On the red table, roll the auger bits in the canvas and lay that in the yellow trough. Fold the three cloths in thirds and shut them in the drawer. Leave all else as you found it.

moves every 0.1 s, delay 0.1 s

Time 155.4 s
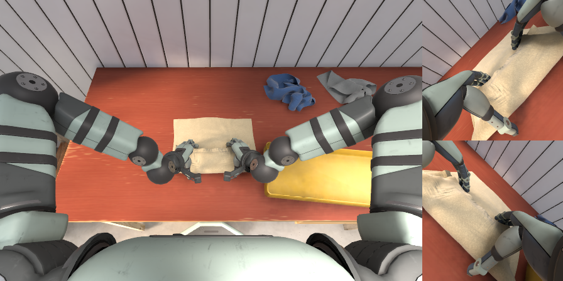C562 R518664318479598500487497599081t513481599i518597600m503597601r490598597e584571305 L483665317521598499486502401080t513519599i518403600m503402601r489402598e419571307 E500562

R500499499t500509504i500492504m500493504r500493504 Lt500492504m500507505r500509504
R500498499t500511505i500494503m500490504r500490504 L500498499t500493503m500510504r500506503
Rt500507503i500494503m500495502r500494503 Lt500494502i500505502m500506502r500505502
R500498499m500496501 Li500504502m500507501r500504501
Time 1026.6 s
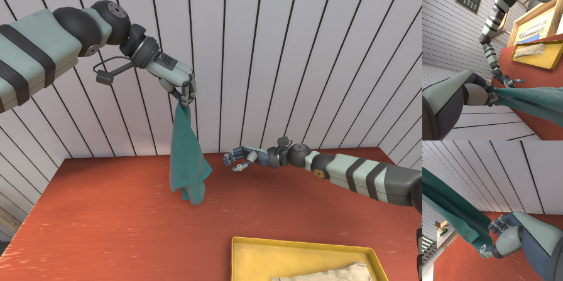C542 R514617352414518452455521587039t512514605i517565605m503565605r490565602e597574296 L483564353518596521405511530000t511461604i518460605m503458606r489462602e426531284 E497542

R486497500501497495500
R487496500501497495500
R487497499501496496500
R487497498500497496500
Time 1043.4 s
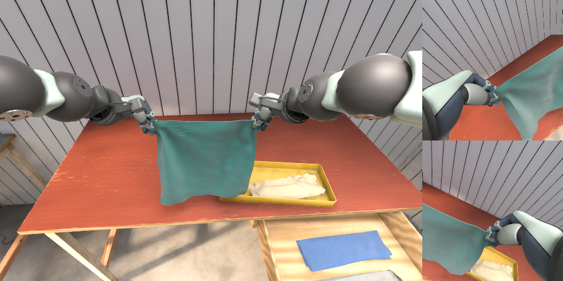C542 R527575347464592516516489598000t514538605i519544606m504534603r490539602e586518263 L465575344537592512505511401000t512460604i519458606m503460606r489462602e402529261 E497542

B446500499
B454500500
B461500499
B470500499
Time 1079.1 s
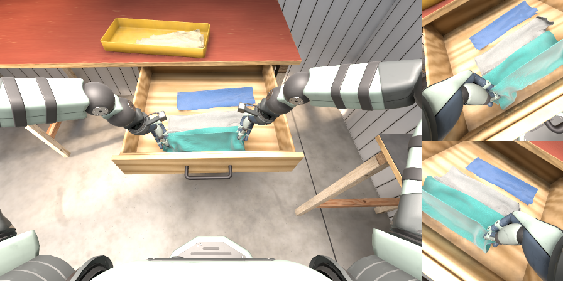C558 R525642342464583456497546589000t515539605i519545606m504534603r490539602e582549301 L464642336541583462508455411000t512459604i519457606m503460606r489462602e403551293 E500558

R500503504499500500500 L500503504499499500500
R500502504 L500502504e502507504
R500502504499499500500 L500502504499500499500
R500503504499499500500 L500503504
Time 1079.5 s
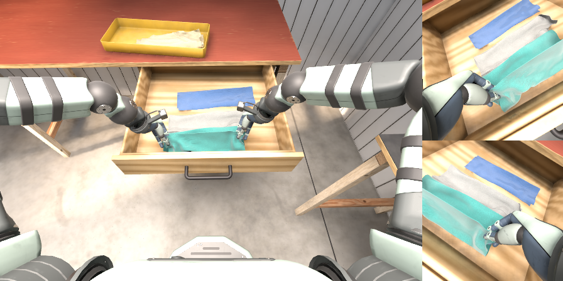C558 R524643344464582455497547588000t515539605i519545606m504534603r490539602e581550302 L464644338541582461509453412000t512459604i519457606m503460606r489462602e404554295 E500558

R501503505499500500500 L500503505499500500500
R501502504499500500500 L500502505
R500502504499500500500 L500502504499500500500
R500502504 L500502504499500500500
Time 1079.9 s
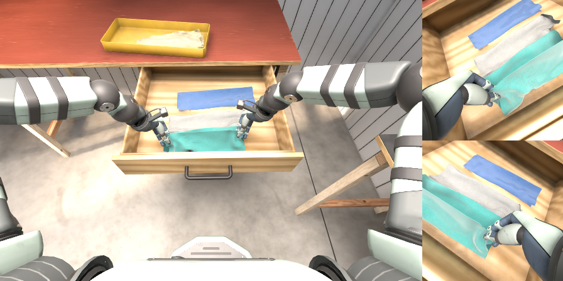C558 R525645346464581454496548588000t515539605i519545606m504534603r490539602e579552303 L464645340542581460508452413000t512459604i519457606m503460606r489462602e405554296 E500558

R500502505499500500500 L500502504499500500500
R500503505 L501502505499500500500
R500503504499499500500 L501502504499500500500
R500502504 L500502504
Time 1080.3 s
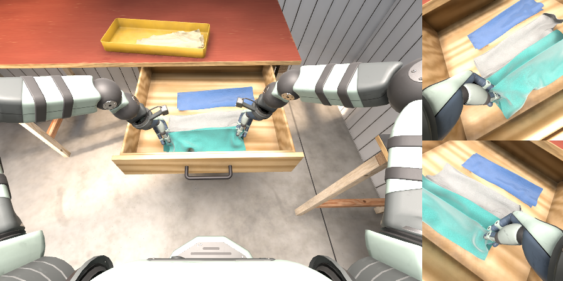C558 R525646348464581453496549587000t515539605i519545606m504534603r490539602e578553304 L464647342542581458508451413000t512459604i519457606m503460606r489462602e407555297 E500558

R500501503 L500502503499500500500
R500500501499500500500 L500501502
R500500500
hold
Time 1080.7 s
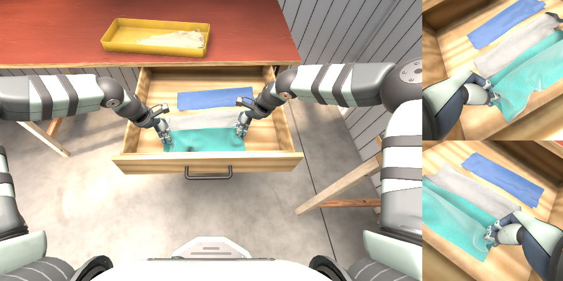C558 R524647350465580451496551586000t515539605i519545606m504534603r490539602e576554305 L464647343542580457508450414000t512459604i519457606m503460606r489462602e408556298 E500558

hold
R500500501 L500500501
R500501504499500500500 L500501504499499500500
R500503507498500500500 L500503508497500500500
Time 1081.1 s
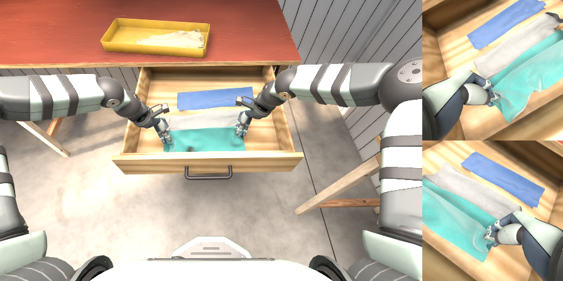C558 R524647350465580451496551586000t515539605i519545606m504534603r490539602e576555305 L464648344542580457508450414000t512459604i519457606m503460606r489462602e409556299 E500558

R500504509497500500500 L499503510497500500500
R500504510497499500500 L499504510497500500500
R500504509497499500500 L499504510497500500500
R500503509 L500503510497500500500
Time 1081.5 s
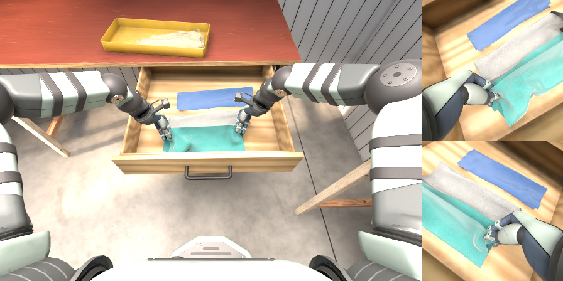C558 R524649354465578448495554584000t515540604i519545606m504534603r490539602e571558307 L463649348542578454508446416000t512459604i519456606m503460606r489462602e413558301 E500558

R500504508498500499500 L499503510497499500500
R500503508498500499500 L500504509
R500503507497500500500 L499503508498500500500
R500502506i495470483 L500502506498500500500
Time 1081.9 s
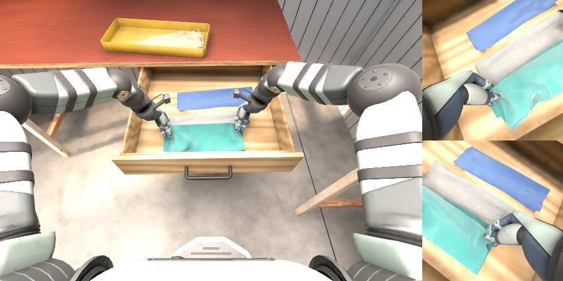C558 R524650358466576445496557582000t515540604i519545606m504534603r490539602e567561309 L463651352543576451509443418000t512459604i519456606m503460606r489462602e417560304 E500558

R500501504499499500500 L500501504498500500500
hold
R500500499500500500500 L500499500
hold
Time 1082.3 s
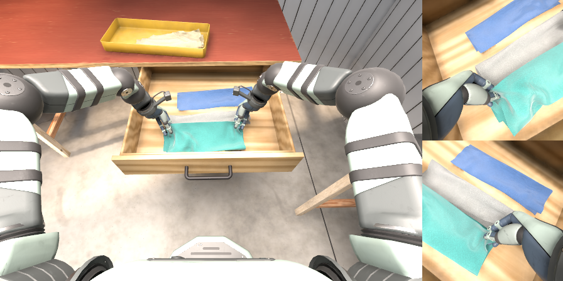C558 R524651360466575444495558581000t515540604i519545606m504534603r490539602e565563309 L463652354542575449508441420000t512459604i519456606m503460606r489462602e419561304 E500558

hold
R501499499
Rt504537475i496474486m501493495 Lt506466476i496525487
Rt501524486i497482491m500502499r499506501 Lt504479487i497514493m501504496r499494501
Rt499497498i499501498m499514502r499514501 Lt501504498i499497498m500488500r499486501
Rt498480500i500509498m500523502r499520500 Lt500520501i498486500m500482500r499477501
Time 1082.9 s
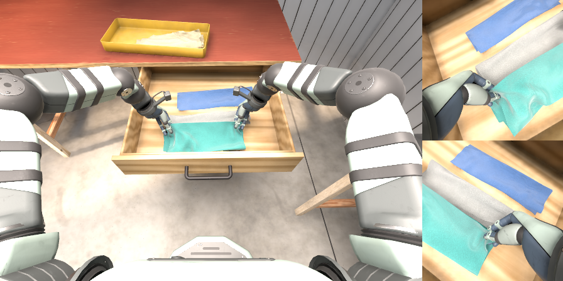C558 R524651360466575444495558581000t515540604i519546606m504537603r489544603e565563309 L463652354543575450508441420000t514459603i522456606m504457605r489456603e419561304 E500558

Rt498476500i499518499m500522502r500514499 Lt499525501i496483499m500483499r500485499
Rt498477500i499515499m500517500r501508499 Lt500524501i497484499m500487499r502493499
Rt499490500i499508500m500508500r501505499 Lt500510501i499493500m500494500r501496499
Rt500498500i500501500 Lt500502500i500498500
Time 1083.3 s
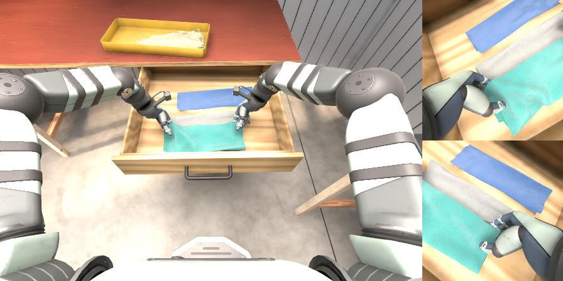C558 R524651360466575444495558581033t512516604i518562605m503560605r489558602e565563309 L463652354543575450508441420033t513484604i517438605m503439605r490442602e419561304 E500558

Ri500498501m500500501 Lm500500501
Rt500502500 Lt500498500i500501500m500501500
Ri500499500
R500499498 L500499498
R500498497 L500498497
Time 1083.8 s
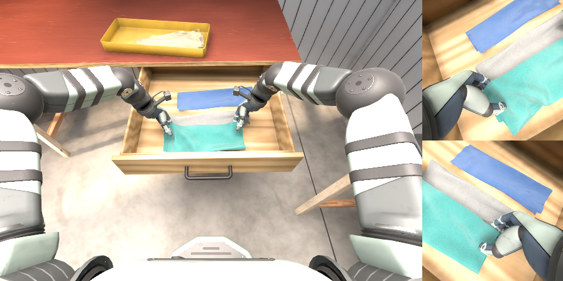C558 R524651360466575444495558581030t513518604i518560605m503561605r490561602e565563309 L463652354543575450508441420030t513482604i518439605m503439605r489439602e419561304 E500558

R501497497 L500497497
R501497498 L500497498
R502496499 L499496499
R502495501 L498495501
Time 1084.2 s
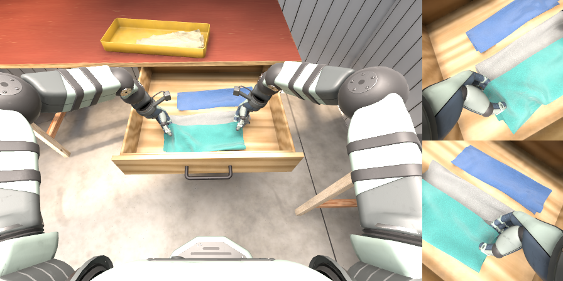C558 R524650359466575444495558581030t513518604i518560605m503561606r490561602e566562309 L463651354543575450508441420030t513482604i517439605m503439605r489439602e418560304 E500558

R503494503 L497494502
R503494503 L497494503
R503494503 L497494503
R503494503 L497494503
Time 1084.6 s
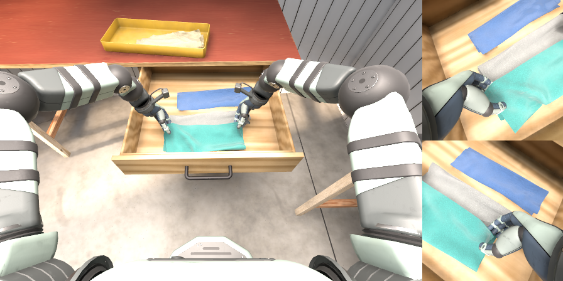C558 R526648361466575444495558581030t513518604i518560605m503561606r490561602e565561309 L461649355543575450508441420030t513482604i517439605m503439605r489439602e418559304 E500558

R503494503 L497494502
R502494502 L497494502
R502493502 L497493502
R503493503 L497493502
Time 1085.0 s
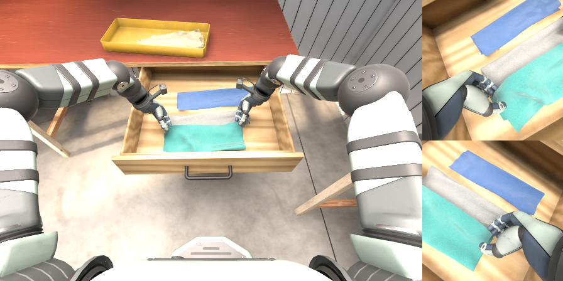C558 R526646362466575444495558581030t513518604i518560605m503561606r490561602e565560309 L460646356543575450508441420030t513482604i517439605m503439605r489439602e418558304 E500558

R503494503 L497494502
R502494503 L497495503
R502494502 L497494503
R503493502 L497493502501500500500
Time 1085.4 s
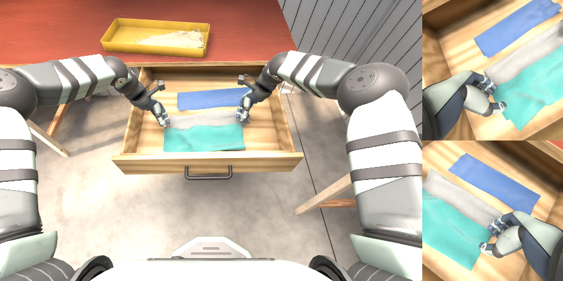C558 R527644364466575444495558581030t513518604i518560605m503561606r490561602e564560309 L459644358543575450508441420030t513482604i517439605m503439605r489439602e419557304 E500558

R505489499503500500500 L497488500503500500500
R505485497505500500500 L496484499505500500500
R506482495507500500500 L496481498507500501500
R505482495507500501500 L496482497507500501500
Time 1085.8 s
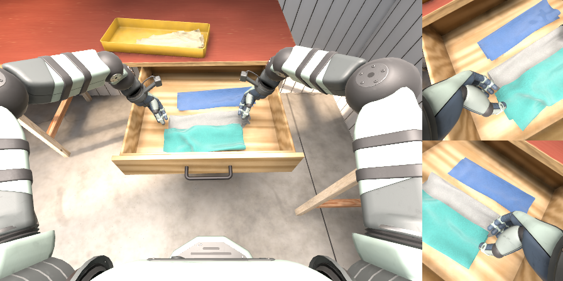C558 R529639364466578447495555584030t513518604i518560605m503561606r490561602e568554307 L457639359542578453508445417030t513482604i517439605m503439605r489439602e415553301 E500558

R506482496506500501500e516490493 L496483498506500501500
R506483496506500500500 L495483498506500500500
R505483496506500500500 L495482499507500500500
R505483496506500500500 L495482498507500501500
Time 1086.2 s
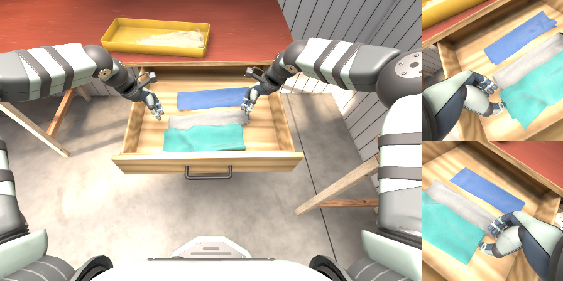C558 R531632363466582455495546588030t513518604i518560605m503561606r490561602e575549303 L455632358542582461509453412030t513482604i517439605m503439605r489439602e410549297 E500558

R505482496506500501500 L496482498506500501500
R505482496506500501500 L496483498506500501500
R506483496507500501500 L496483498506500500500
R505485496506500500500 L495484498506500500500
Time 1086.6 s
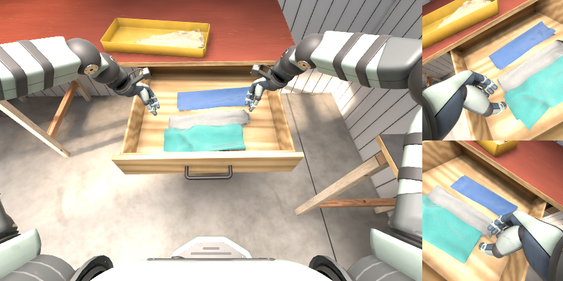C558 R533625363465586462494538592030t513518604i518560605m503561606r490561602e581544299 L453625359541586469509462408030t513482604i517439605m503439605r489439602e406545293 E500558

R503490497 L497490498
R501496498501500500500
hold
hold
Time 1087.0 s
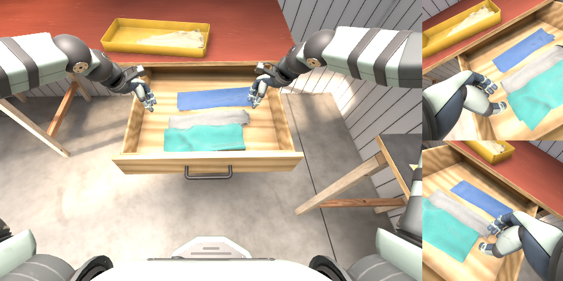C558 R534622362465587466494534594030t513518604i518560605m503561606r490561602e583542298 L452622359541587472509466407030t513482604i517439605m503439605r489439602e405544291 E500558

hold
hold
R500497499 L500497499
R500492499e499495502 L500492499e500497502
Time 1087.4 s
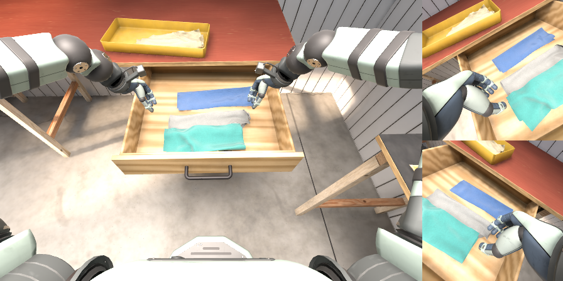C558 R534622362465587466494534594030t513518604i518560605m503561606r490561602e583542298 L452622358541587472509466407030t513482604i517439605m503439605r489439602e405543291 E500558

R500485499e499488502 L501485499e500489502
R500479499e499481502 L500479499e501482502
R501475498e498478501 L500474498e502478501
R501474499e498478501 L500473499e502477501
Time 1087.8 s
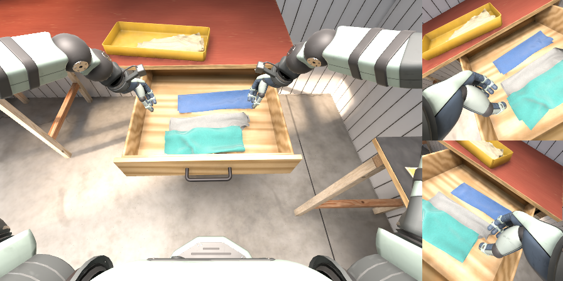C558 R534622362464587466494534594030t513518604i518560605m503561606r490561602e583541297 L452622359541587472509466407030t513482604i517439605m503439605r489439602e405543291 E500558

R500475499e498479501 L501475499e502478501
R500476499e498480502 L500477499e502479502
R500478499e498480502 L500478499e501480502
R500479499e498480502 L500479499e501480502
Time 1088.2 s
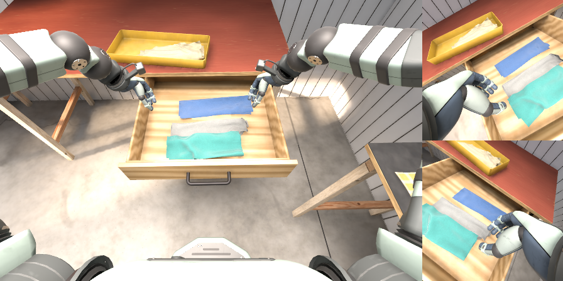C558 R534620362465587466494534594030t513518604i518560605m503561606r490561602e583540297 L452621358541587472509465407030t513482604i517439605m503439605r489439602e405542291 E500558

R500478499e498479502 L500477499e502479502
R500477498e498479501 L500477498e502478502
R500477498e498480501 L501477499e502479502
R501479499e498481502 L501480498e502481502
